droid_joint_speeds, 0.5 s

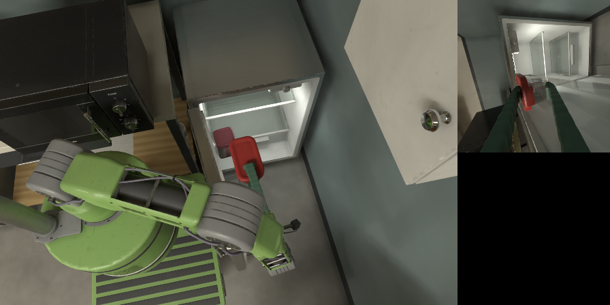R joints 119 73 95 55 76 100, 116 -445 287, 94 5 -35, -35 -2 -94, 69. Torso joints 11. Camera -268 -367 1347, 42 -2 -91, -18 -98 -7

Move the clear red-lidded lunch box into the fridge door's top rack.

[0.06, 0.03, 0.04, -0.13, -0.04, -0.08, 0.64, 0.000]
